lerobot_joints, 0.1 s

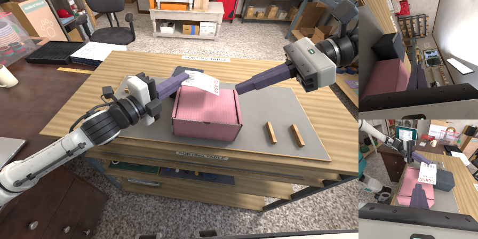R joints 96 74 -91 105 -42 60 -60, 458 -188 158, 14 81 -57, 98 -18 -1, 0. L joints 38 36 -56 121 5 -25 -44, 523 -39 152, 67 -74 0, 0 0 100, 0. Torso joints 280. Base. Head -3 50. Camera 147 -4 414, 64 -4 -77, -6 -100 0
{"right_j1.pos": 96.3, "right_j2.pos": 73.9, "right_j3.pos": -91.5, "right_j4.pos": 104.9, "right_j5.pos": -41.8, "right_j6.pos": 60.2, "right_j7.pos": -59.7, "right_grip.pos": 0, "left_j1.pos": 38.1, "left_j2.pos": 36.5, "left_j3.pos": -55.9, "left_j4.pos": 120.9, "left_j5.pos": 5.3, "left_j6.pos": -24.8, "left_j7.pos": -43.8, "left_grip.pos": 0, "t1.pos": 280.1, "forward.pos": 0.0, "left.pos": 0.0, "turn_left.pos": 0.0, "pan.pos": -3.2, "tilt.pos": 50.3}

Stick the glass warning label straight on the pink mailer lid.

{"right_j1.pos": 97.7, "right_j2.pos": 73.9, "right_j3.pos": -93.1, "right_j4.pos": 104.9, "right_j5.pos": -41.4, "right_j6.pos": 59.9, "right_j7.pos": -60.0, "right_grip.pos": 0, "left_j1.pos": 30.4, "left_j2.pos": 32.1, "left_j3.pos": -54.3, "left_j4.pos": 126.7, "left_j5.pos": -2.1, "left_j6.pos": -31.7, "left_j7.pos": -45.6, "left_grip.pos": 0, "t1.pos": 280.1, "forward.pos": 0.1, "left.pos": -0.1, "turn_left.pos": 0.0, "pan.pos": -3.1, "tilt.pos": 50.2}
